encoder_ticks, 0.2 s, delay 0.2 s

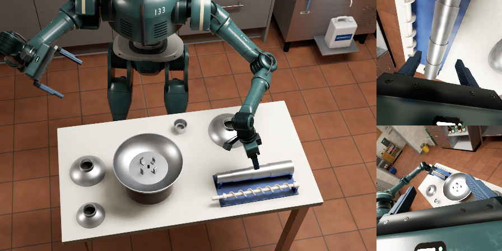R joints 74 39 -19 83 -73 94 -5, 516 -198 1291, 23 88 -42, 84 -40 -38, 110. L joints 38 53 -40 88 -138 93 -55, 497 435 853, 13 30 -95, -96 -21 -19, 75. Torso joints 414. Base. Camera 1576 140 2470, -60 2 -80, -2 100 4
2890,2493,1832,2991,1213,3115,1995,110,2485,2647,1588,3052,483,3101,1420,75,414,0,0,2048

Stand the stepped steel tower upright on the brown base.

2890,2493,1831,2990,1213,3115,1995,110,2482,2641,1584,3028,478,3079,1410,75,414,0,0,2048
